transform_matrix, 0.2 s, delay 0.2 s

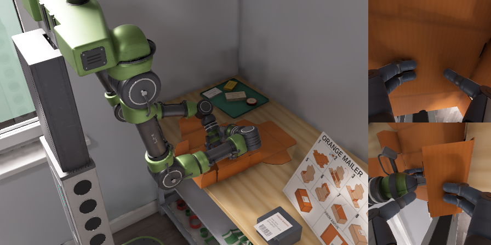R 493 -70 124, 2 46 -89, -2 -89 -46, 47, tips 0 -33 129, 12 32 130, -12 32 130. L 498 -3 8, 0 -19 -98, -2 -98 19, 47, tips 0 33 130, 12 -31 131, -12 -31 130. Base. Camera -287 -1188 1296, 37 70 -60, 86 -51 -6
right matrix: 1.000 -0.024 0.018 0.493 -0.030 -0.887 0.461 -0.070 0.005 -0.462 -0.887 0.124; gripper: 0.047; thumb: 0.000 -0.033 0.129; index: 0.012 0.032 0.130; middle: -0.012 0.032 0.130
left matrix: 1.000 -0.021 -0.002 0.498 -0.021 -0.982 -0.187 -0.003 0.002 0.187 -0.982 0.008; gripper: 0.047; thumb: 0.000 0.033 0.130; index: 0.012 -0.031 0.131; middle: -0.012 -0.031 0.130
base: 0.000 0.000 0.000

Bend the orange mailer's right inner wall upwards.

right matrix: 1.000 -0.025 0.019 0.493 -0.031 -0.884 0.466 -0.099 0.005 -0.466 -0.885 0.126; index: 0.012 0.031 0.130; middle: -0.012 0.031 0.131
left matrix: 1.000 -0.026 -0.006 0.498 -0.026 -0.979 -0.203 -0.003 -0.001 0.203 -0.979 -0.001; gripper: 0.055; thumb: 0.000 0.033 0.129; index: 0.012 -0.040 0.135; middle: -0.012 -0.037 0.135
